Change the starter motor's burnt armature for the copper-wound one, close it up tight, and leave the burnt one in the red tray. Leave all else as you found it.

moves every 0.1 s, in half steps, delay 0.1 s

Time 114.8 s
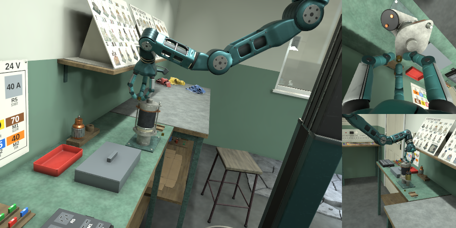C517 R474558485493600501483499401024t500480652i517510652m482510653e541506472

R499504502496576500500
R501504503497556501500
R502500501498528499500
hold
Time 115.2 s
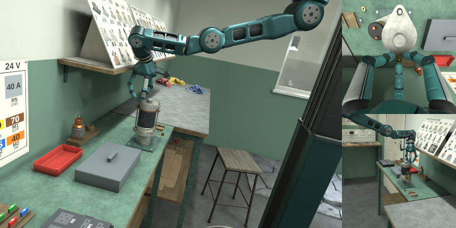C517 R474559486493600502432496427023t500480652i518510652m483510653e530488474

hold
hold
Rt500504500i496498500m504497500
hold
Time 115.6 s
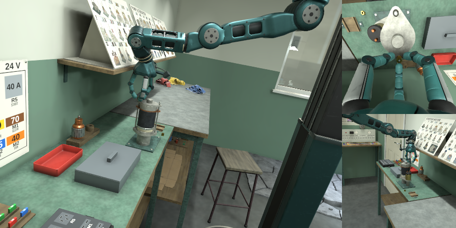C517 R474558486493600501431496428022t500481652i517510653m483510653e530487474

Rt500504500i496497500m505497500
Rt500504500i495497500m505497500
Rt500504500m505497500
Rt500504500i495497500m505497500
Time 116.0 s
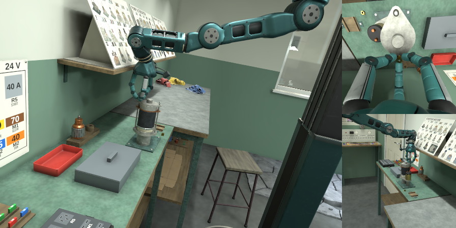C517 R474558486493600501431496427011t500486652i513507653m488507653e530487474

Ri500500499m500500499
Rt500508496i488493493m512493493
Rt500516490i478487484m523487483
Rt500522486i470483477m530483476
R500500500502482501500t500515491i478487485m523487484
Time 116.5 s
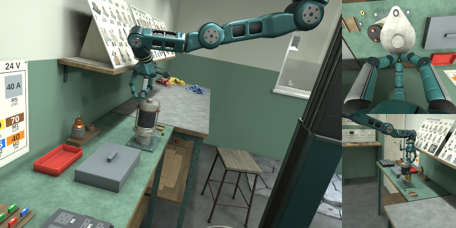C517 R474559486493600501431496427007t500489651i511506652m490506652e530487474

R500498500502454501500t500514492i480488487m521488486
R500498500504428500500i479488486
R500500500507408499500i480488487
R500500500507394499500t500516491i478487485m523487484
